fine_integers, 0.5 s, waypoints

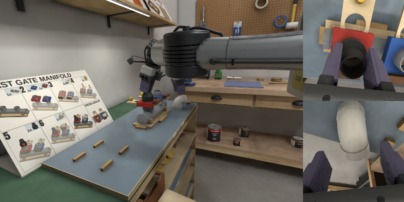R 518 -324 1004, -16 -7 -98, 45 -89 -1, 72. L 628 -93 1061, 35 -5 -94, -12 -99 0, 33. Base. Camera 362 601 1205, 32 -91 -27, -95 -32 -4
51771,-32386,100387,30105,7207,-2668,7237,62814,-9257,106084,30607,-1859,5502,3275,0,0,0

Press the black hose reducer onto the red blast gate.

52699,-31964,97560,30105,7206,-2662,7236,62804,-9255,106085,30616,-1866,5485,4975,1,-7,1
